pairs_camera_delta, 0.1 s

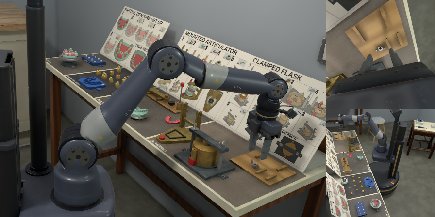R 303 136 1301, -11 91 40, 43 41 -80, 50. Base. Camera 690, 10 -91 -41

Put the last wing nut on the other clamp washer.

position x=+2 y=+7 z=+5 rotation rx=+0.2 ry=-1.0 rz=-0.9 | base forward=+0 left=+0 turn_left=+0.0
